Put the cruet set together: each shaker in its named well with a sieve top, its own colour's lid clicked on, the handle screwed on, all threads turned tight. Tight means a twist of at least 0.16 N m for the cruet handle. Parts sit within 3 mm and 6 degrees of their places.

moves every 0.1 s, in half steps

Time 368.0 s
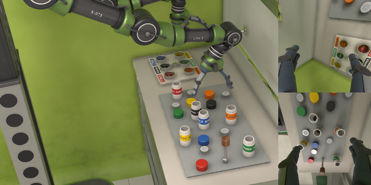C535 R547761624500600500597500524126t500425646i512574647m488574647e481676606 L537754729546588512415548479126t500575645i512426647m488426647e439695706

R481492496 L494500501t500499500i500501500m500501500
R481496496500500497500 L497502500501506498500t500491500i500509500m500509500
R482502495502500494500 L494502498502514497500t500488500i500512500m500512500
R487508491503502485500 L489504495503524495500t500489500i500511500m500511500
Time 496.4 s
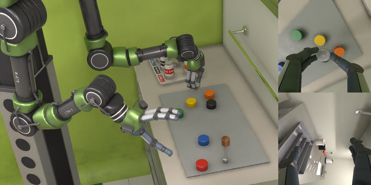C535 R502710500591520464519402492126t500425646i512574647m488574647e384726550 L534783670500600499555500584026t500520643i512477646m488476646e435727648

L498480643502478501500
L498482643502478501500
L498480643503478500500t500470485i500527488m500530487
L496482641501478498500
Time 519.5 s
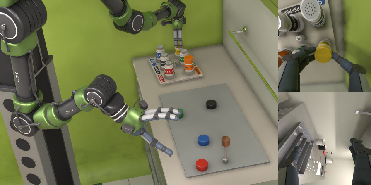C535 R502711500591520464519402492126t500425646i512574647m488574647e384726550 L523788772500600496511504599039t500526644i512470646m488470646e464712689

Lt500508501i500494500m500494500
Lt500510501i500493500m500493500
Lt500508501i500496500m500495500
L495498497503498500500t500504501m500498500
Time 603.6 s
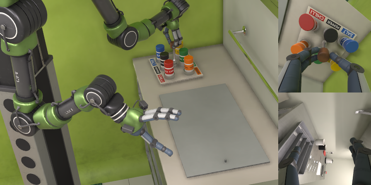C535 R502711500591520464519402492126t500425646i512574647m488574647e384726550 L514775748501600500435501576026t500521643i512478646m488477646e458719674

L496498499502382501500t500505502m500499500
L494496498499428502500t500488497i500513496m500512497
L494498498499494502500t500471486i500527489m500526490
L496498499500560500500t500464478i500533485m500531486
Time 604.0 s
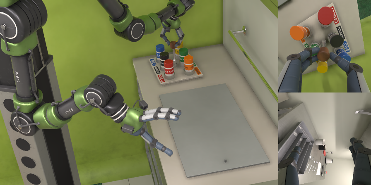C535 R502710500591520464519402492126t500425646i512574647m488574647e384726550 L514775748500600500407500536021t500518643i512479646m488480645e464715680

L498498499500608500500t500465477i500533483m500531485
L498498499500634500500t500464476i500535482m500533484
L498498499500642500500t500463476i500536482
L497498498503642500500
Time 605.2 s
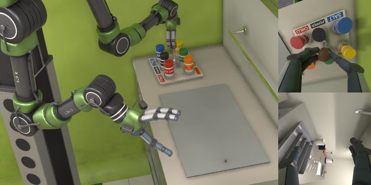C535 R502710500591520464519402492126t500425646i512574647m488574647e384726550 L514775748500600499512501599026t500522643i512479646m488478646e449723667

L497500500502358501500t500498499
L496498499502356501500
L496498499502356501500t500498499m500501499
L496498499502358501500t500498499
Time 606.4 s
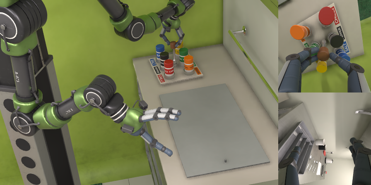C535 R502710500591520464519402492126t500425646i512574647m488574647e384726550 L514775748500600500405500532025t500520642i512477646m488478645e465715680

L497500498500502500500t500498501i500505499m500504500
L497500498500510500500t500481493i500519494m500517495
L497500498500548500500t500466481i500531486m500530487
L496500499500590500500t500463475i500534482m500533483
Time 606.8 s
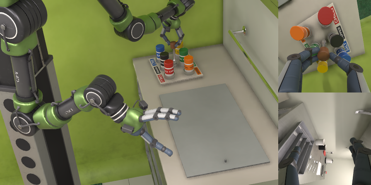C535 R502710500591520464519402492126t500425646i512574647m488574647e384726550 L514775748500600500408500539021t500518643i512480646m488481645e464715680

L496500499500624500500t500462474i500535482m500534483
L497500498500638500500t500463475
L497498498502642501500t500463476
L497498498503642500500
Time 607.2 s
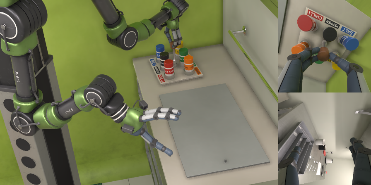C535 R502710500591520464519402492126t500425646i512574647m488574647e384726550 L514775748500600499458501591020t500517642i512480645m488481645e456721671

L495498497503642500500
L495498497503636500500t500470483i500527488m500526488
L494498498503598500500t500489496i500510497m500509497
L494498498503548500500t500501500i500499500m500499500
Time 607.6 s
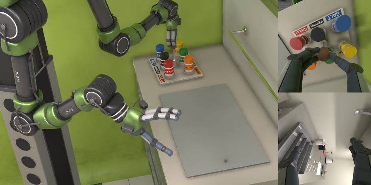C535 R502710500591520464519402492126t500425646i512574647m488574647e384726550 L515775748499600499533501594021t500518642i512480646m488481645e448724666

L492500497501474498500t500501500i500498500m500498500
L491500499501416498500
L493500500501376498500
L496500499500360500500
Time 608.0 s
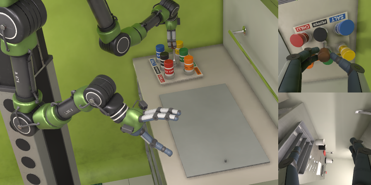C535 R502710500591520464519402492126t500425646i512574647m488574647e384726550 L514775748500600499503501600026t500521643i512478646m488478645e450723667

L497498500500356500500
L498498499502356501500t500498499m500502500
L497498498502356501500t500498499
L494498498502364501500t500505503i500498501m500498501
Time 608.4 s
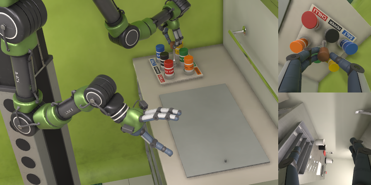C535 R502711500591520464519402492126t500425646i512574647m488574647e384726550 L514775748501600500428501569025t500521642i512478646m488478646e460719675

L494498498500404500500t500488497i500512497m500511497
L494498498499458502500t500471486i500526490m500525490
L496498499499530502500t500460474i500536482m500534483
L496498499500586500500t500463475
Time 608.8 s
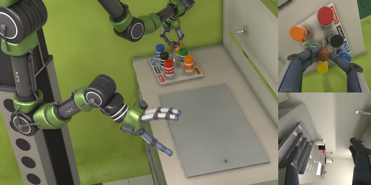C535 R502710500591520464519402492126t500425646i512574647m488574647e384726550 L514775748500600500408500539020t500518642i512480646m488481645e464715680

L498498499500624500500t500463475i500536481m500534483
L497498498502638501500t500463476
L497496498502642501500
L497496498503642500500
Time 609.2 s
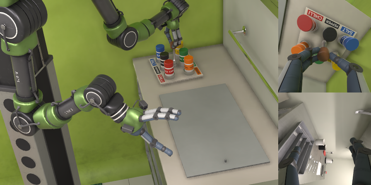C535 R502710500591520464519402492126t500425646i512574647m488574647e384726550 L514775748500600499458501591020t500518642i512480646m488481645e456721671

L495496497501642498500
L495496497503636500500t500470484i500528488m500526489
L494496498504598498500t500489496i500510497m500509497
L494496498504548498500t500501500i500499500m500499500
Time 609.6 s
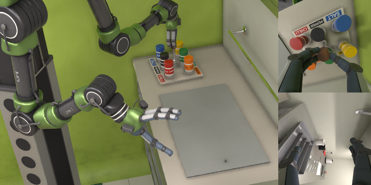C535 R502710500591520464519402492126t500425646i512574647m488574647e384726550 L515775748499600499533501594021t500518643i512480646m488481645e448724666

L492498497501474498500t500502500i500498500m500498500
L491498499500416500500
L494500498500376500500t500499499
L496502499500360500500
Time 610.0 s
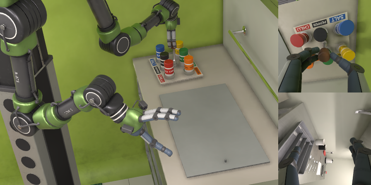C535 R502710500591520464519402492126t500425646i512574647m488574647e384726550 L514775748500600499503501600027t500522643i512479646m488478646e450723667

L497500500503356500500
L497498500502356501500t500498499
L497498498502356501500
L496496499500364500500m500502499
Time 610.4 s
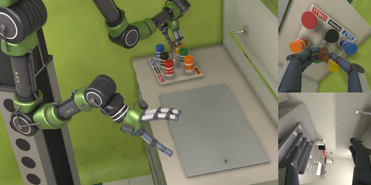C535 R502711500591520464519402492126t500425646i512574647m488574647e384726550 L514775748500600500428500569026t500521642i512478646m488477646e460719675

L494498498500402500500t500498500
hold
L495498497499482502500
hold
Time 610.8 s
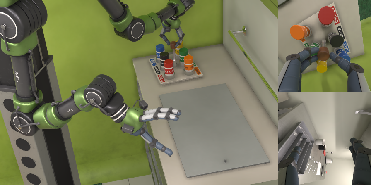C535 R502710500591520464519402492126t500425646i512574647m488574647e384726550 L514775748500600500405500533025t500520643i512477646m488478645e465715680

hold
Li500502499m500502500
L497500498500502500500t500489497i500513496m500511497
Lt500476489i500523491m500521492
L497500498501528498500t500473487i500526490m500524491
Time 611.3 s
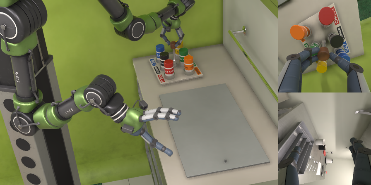C535 R502710500591520464519402492126t500425646i512574647m488574647e384726550 L514775748500600500405500533022t500518642i512479646m488480645e465715681

L496500499501570498500t500472486m500524491
L496500499500610500500t500472485i500526489m500524490
L497500500500632500500t500469483i500528488m500526489
L498500499500640500500t500468481i500530486m500528487
